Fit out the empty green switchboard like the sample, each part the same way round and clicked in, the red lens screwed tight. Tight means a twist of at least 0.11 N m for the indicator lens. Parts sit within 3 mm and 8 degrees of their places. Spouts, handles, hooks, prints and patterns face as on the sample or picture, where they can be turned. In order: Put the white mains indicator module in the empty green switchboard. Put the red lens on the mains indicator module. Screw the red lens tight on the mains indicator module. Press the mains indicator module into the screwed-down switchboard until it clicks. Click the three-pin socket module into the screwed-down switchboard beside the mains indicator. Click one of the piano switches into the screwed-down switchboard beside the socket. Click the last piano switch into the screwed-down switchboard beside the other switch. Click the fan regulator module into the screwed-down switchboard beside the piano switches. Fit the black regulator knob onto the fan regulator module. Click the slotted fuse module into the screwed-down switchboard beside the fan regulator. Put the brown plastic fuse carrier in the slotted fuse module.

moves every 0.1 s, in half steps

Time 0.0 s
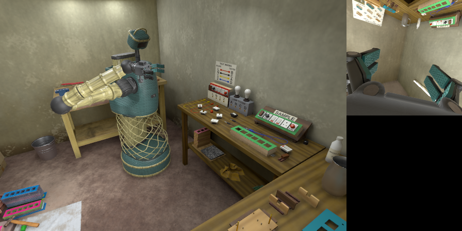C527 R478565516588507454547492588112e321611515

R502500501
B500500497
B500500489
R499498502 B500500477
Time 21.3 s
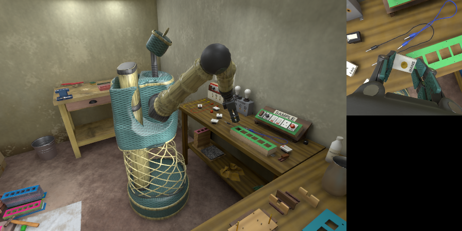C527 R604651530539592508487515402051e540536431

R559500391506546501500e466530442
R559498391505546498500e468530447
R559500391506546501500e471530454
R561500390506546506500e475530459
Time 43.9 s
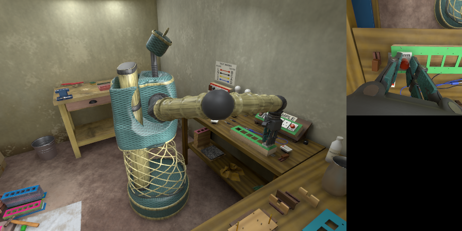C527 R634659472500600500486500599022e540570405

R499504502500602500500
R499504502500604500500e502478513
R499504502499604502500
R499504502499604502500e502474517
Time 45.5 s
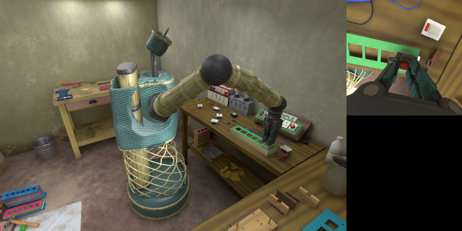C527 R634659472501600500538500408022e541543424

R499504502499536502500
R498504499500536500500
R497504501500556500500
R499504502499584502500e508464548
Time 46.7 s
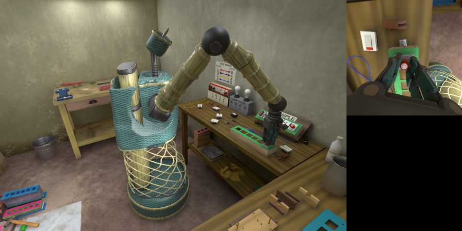C527 R635659472500600501400500497022e546520461

R497504501499610502500
R497504501499608502500e522482595
R497504501499610502500e522488595
R497504501499610502500e522494595
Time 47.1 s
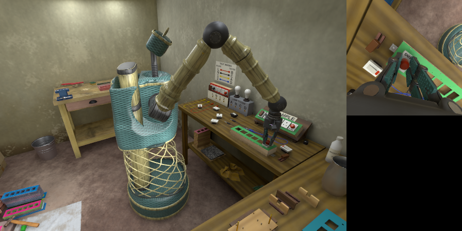C527 R635659472501600501430500571022e550516480

R497504501499610502500
R497504501499610502500e524504596
R497504501499582502500
R498502499499538502500
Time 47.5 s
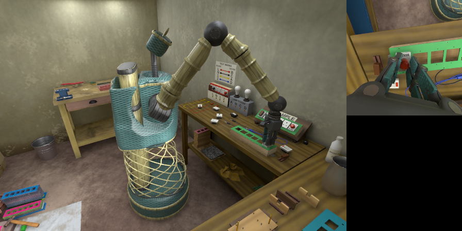C527 R635659472501600501491499600022e553516498

hold
hold
R497502501499500502510
hold
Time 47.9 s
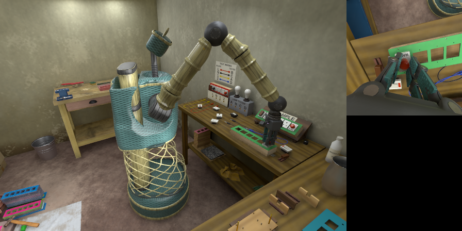C527 R634659472500600500500500600026e554516500

R500500500500498500500e506502515
R500496500500484500500e505502524
R502494501500464500500e503500520
R501496503500434500500
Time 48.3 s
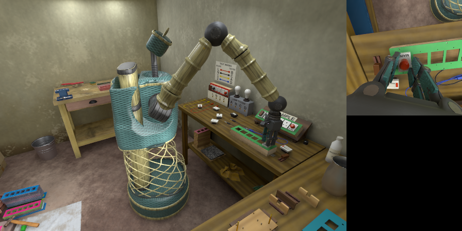C527 R634659472500600500486500599032e555517503

R500500500500408500500
R498500499500394500500e481496411
R500500500500392500500
R501498503501392498500
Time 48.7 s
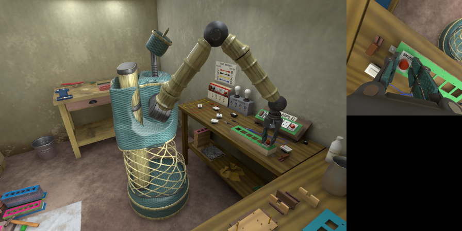C527 R634659472500600500422500563032e551516487

R501498503500394500500e479510406
R500500500500392500500
R500500500502394501500
R499498502502392501500
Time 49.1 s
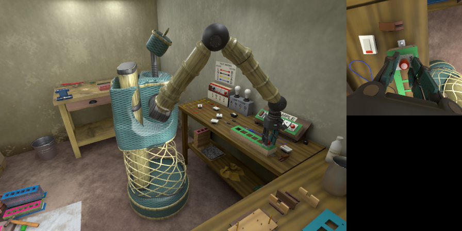C527 R635659472500600500401500486032e547519467

R499498502500392500500e483530408
R500500500500392500500
R500502500502392501500
R500500500502394501500e488544415
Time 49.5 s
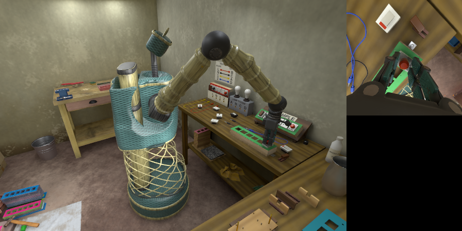C527 R635659472500600500443500418032e544526448

R500500500500394500500
R500500500501392498500e489550425
R501500503500394500500
R499498502500392500500e491554433
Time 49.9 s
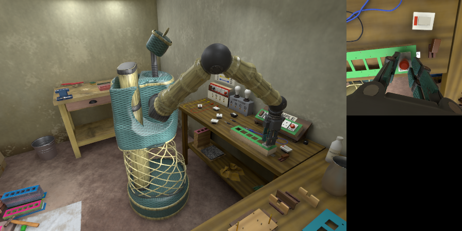C527 R635659472500600500521500402032e542536432

R499498502500392500500
R500500500502392501500
R499500502502392501500e495552451
R499500502500394500500
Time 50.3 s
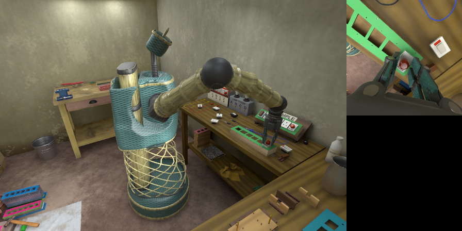C527 R635659472500600500586500449032e540548420

R500500500500398500500e498544462
R501500503500422500500
R499500502500452500500
R499500502500464500500
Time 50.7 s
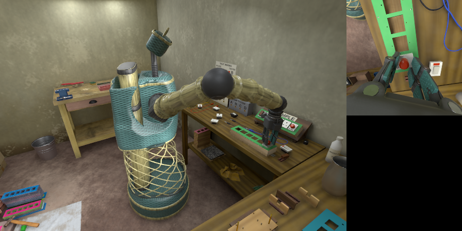C527 R635659472500600500600500505032e540554415

R499498502500466500500
R500498500500464500500
R499498502500462500500e497520485
R499500502500438500500
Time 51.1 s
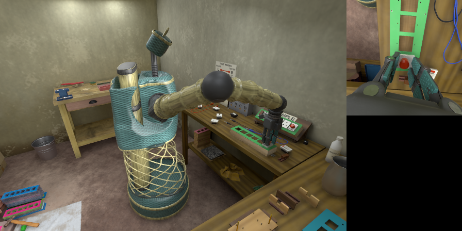C527 R634659472500600500595500532032e540557412

R500502500502410501500
R501500503502398501500e498534478
R501498503501396498500
R500500500500398500500
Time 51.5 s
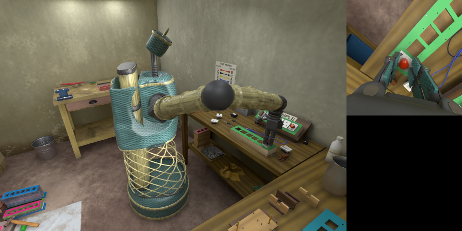C527 R635659472500600500549500587032e540564408

R500498500500398500500e500536479
R499498502500396500500e500546475
R498502499500398500485
R500502500500424500500
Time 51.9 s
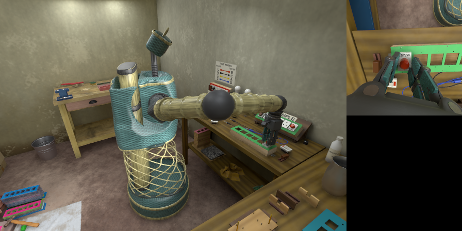C527 R634659472500600500474500596032e540572404

R500500504500466500500
R499500502500502500500
R500502500500526500500e500502500
R499502502500554500500
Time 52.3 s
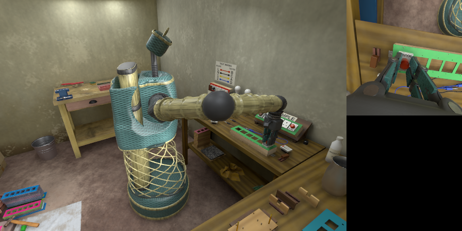C527 R635659472500600500468500595022e540572404

R499502502500584500500
R499502502500600500500e500480509
R499502502500606500500
R499502502500606500500
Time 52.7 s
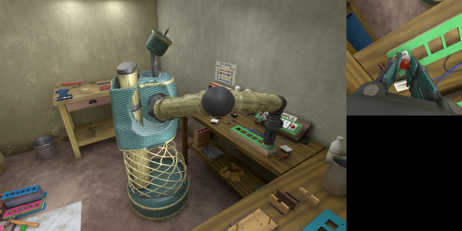C527 R635659472500600500536500593022e540568406

R499502502500604500500e499476513
R499502502500604500500
R500500500500604500500e500474516
R499500502500604500500
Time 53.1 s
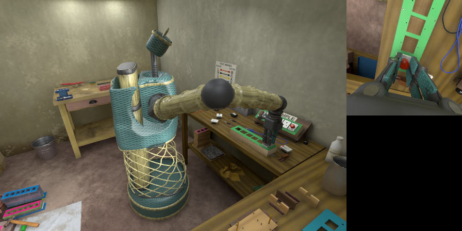C527 R635659472500600500592500540022e540562410

R499500502500604500500e502468522
R499500502500604500500
R499500502500604500500e503462527
R500500500500586500500
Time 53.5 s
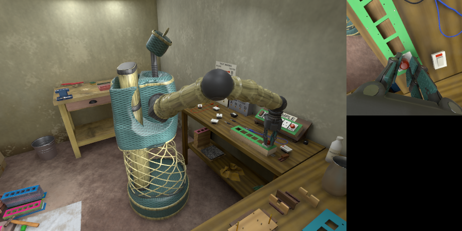C527 R634659472500600500593500463022e540554415

R500500500500558500500
R499500502500540500500e502486513
R499500502498534499500
R499500502497534501500
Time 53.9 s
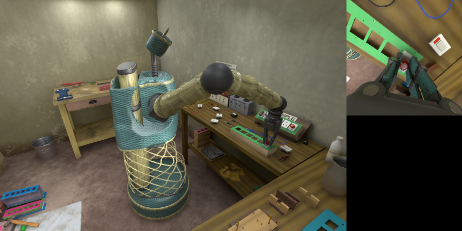C527 R635659472500600500576500435022e540550418

R500500500499534502500e502488513
R500500500500534500500
R500500500500534500500
R499500502500534500500
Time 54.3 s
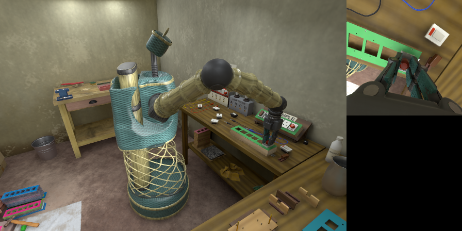C527 R635659472500600500553500415022e541546421

R499500502500534500500e502488513
R499500502500534500500
R500500500500534500500
R500500500500552500500e504478525
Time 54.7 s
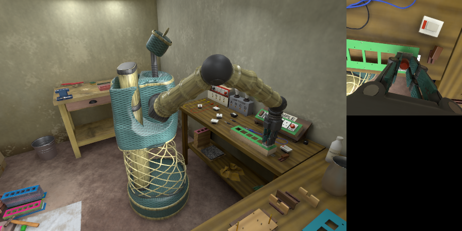C527 R635659472500600501529501404022e541543424

R499500502498580499500e505464540
R499500502497598501500
R499500502499604502500e511452563
R499500502499606502500
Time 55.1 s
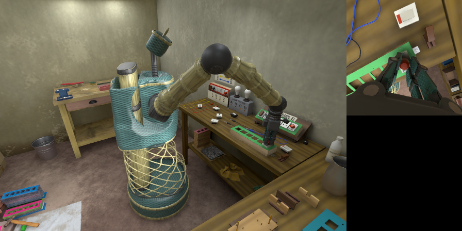C527 R635659472500600500462500407022e542534435

R499500502500604500500e511454570
R499498502500492500500
R500498500
hold
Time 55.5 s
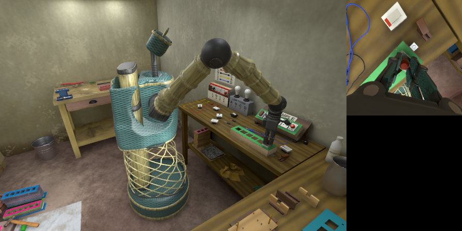C527 R635659472500600500447500415022e543531439

hold
hold
hold
hold
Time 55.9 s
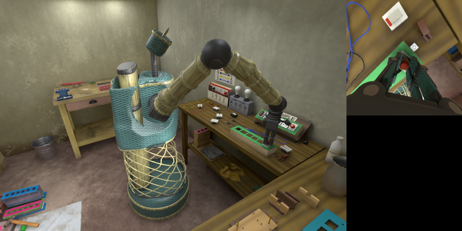C527 R635659472500600500448500415022e543532439

R499500502500502500500
R499498502500516500500
R500498500500530500500e502490517
R499498502500536500500
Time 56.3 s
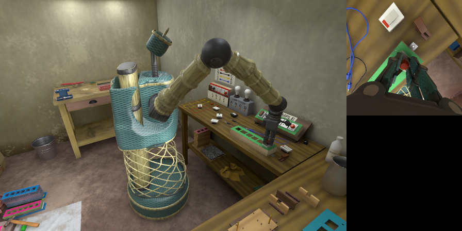C527 R635659472500600501438501421022e543530440

R499500502500538500500
R499498502499540502500
R499498502497540501500e506484531
R500500500498538499500
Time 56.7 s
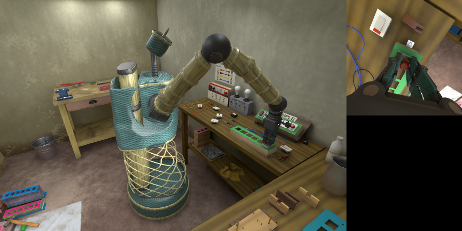C527 R635659472500600500418500442022e544527447

R500500500500540500500
R500500500500542500500
R500498500499538502500
R499498502500522500500
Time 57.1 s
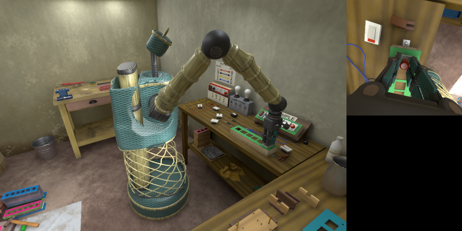C527 R635659472500600500406500467022e545524453

hold
R500498500500502500500
hold
R500500500500500500512
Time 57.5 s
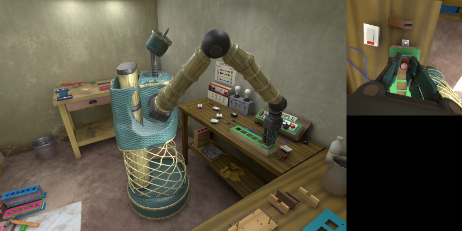C527 R635659472500600501404500471022e545523454

hold
R499502502
R499500502
hold
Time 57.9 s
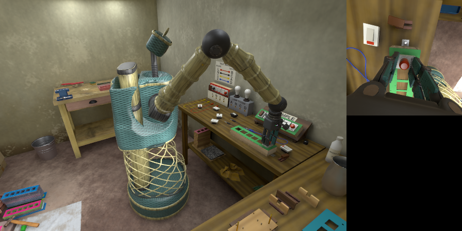C527 R635660472500600501404500471034e545523454

R500496500
R500496500
hold
hold
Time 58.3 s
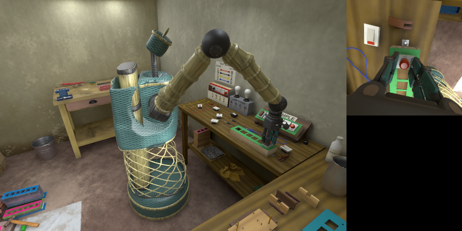C527 R635659472500600501404500471034e545523454

hold
R499500502500500500482
hold
hold
hold
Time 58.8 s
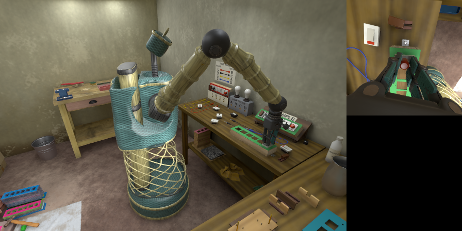C527 R635659472500600501404500471022e545523454

hold
hold
R500500500500510500500
R500500500499524502500e506494517
R500502500499548502500
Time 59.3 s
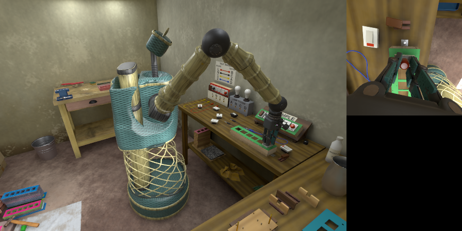C527 R635659472500600501402500479022e545523456

R499502502500574500500e511480561
R499500502498578499500e512480564
R500498500500476500500
R500498500502442501504
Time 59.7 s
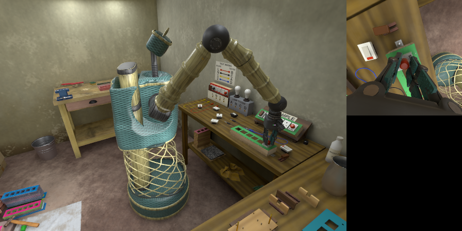C527 R635659472500600500400500504022e546520462

hold
hold
R501500503497500501504
hold
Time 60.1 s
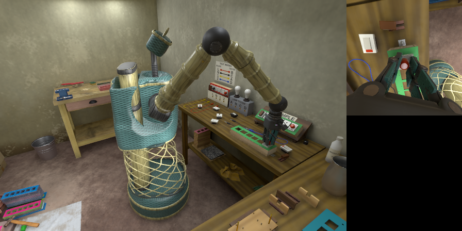C527 R635659472499600501400499494022e546521459

R500500500
R499498502501502498500
R499498502500518500500
R500500500500532500500
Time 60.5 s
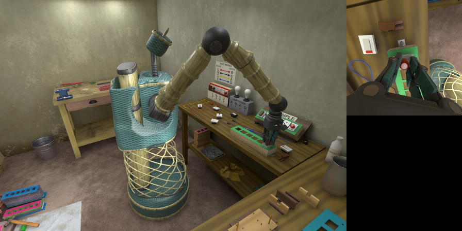C527 R635659472499600501400499500022e546521460

R499500502499538502500
R499498502499538502500e506490531
R499498502497538501500
R500498500500540500500
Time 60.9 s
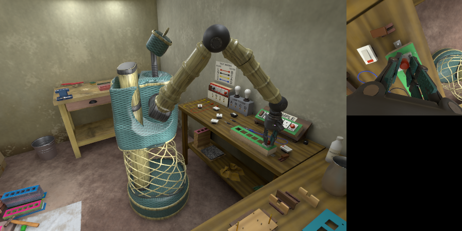C527 R635659472499600501404499528022e548519468

R500498500500540500500
R500500500499540502500e506494531
R499500502499538502500
R499500502499536502500
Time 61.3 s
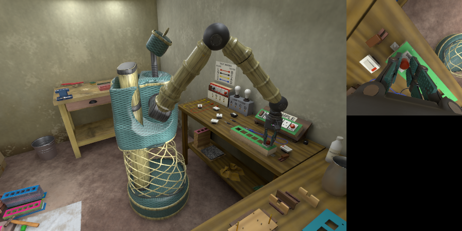C527 R635659472499600501415498553022e549518474

R500500500500524500500
hold
hold
R498500499500502500512
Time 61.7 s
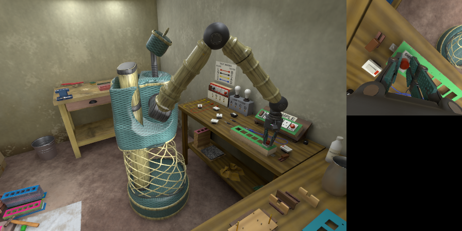C527 R635659472499600502421498562022e550517476

hold
hold
hold
R501498503
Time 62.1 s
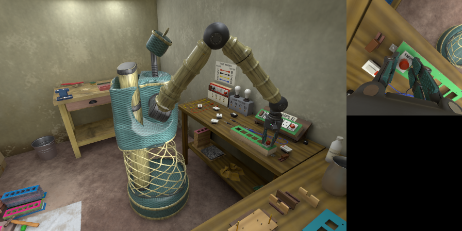C527 R635659472499600501422498562034e550517476

R501496503
hold
hold
hold
R500498500500494500500
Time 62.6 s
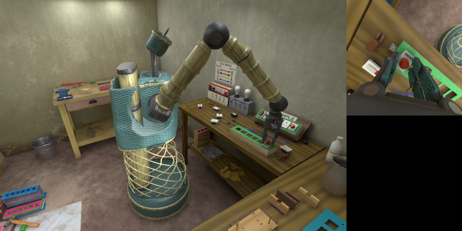C527 R635659472499600501422498562034e549517477

R498498499498484499500
R498498499498464499500e493504471
R499498502500446500500
R500498500500434500500
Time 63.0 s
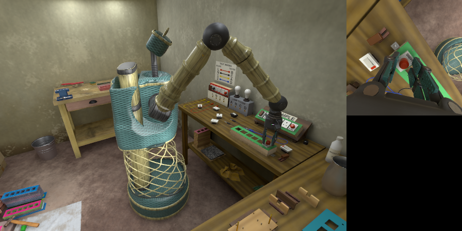C527 R635659472499600501408499540034e548518471

R500498500498426499500e487514442
R501496503499424497500
R500496500501424498500
R500498500500428500500
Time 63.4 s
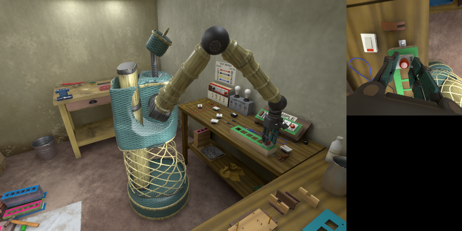C527 R635658472500600499400500491034e545521458

R501500503500438500500e492520449
R499498502500458500500
R498500499500478500503
hold
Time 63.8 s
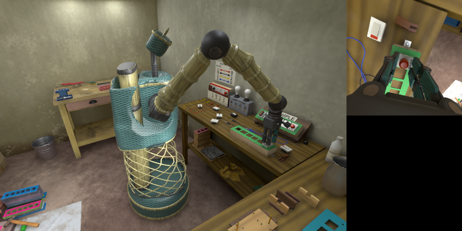C527 R635658472500600499412500452035e544524451

R501500503500498500500
R500504500
R500508500
R499510502
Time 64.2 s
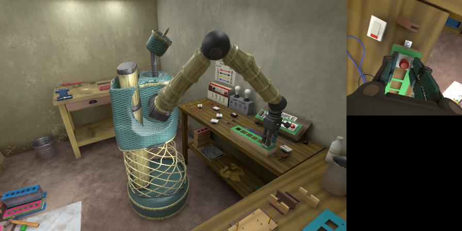C527 R635659472500600499413500451037e544525451

R499512502
R499516502
R500520500
R500526500e511512497
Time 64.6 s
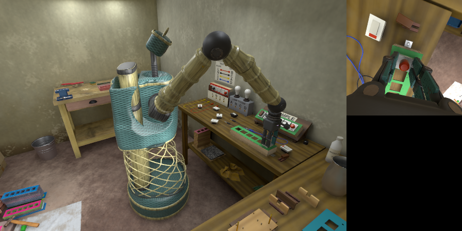C527 R635661472501600499413500451037e546525451

R500534500e515514497
R500536500500500500497e514512499
R498536499500500500508
hold
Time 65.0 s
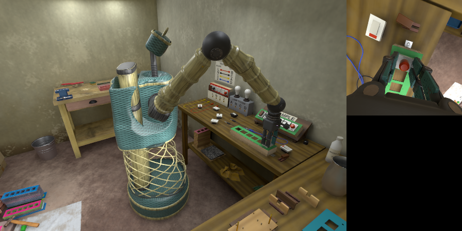C527 R635661472501600499413501451037e546526451

hold
hold
hold
R500542500
R500548500
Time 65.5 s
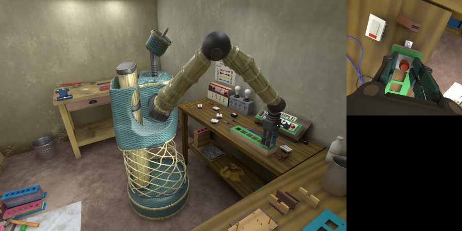C527 R635661472501600499413500451038e546526451

R500548500
hold
hold
R500524500500502500500
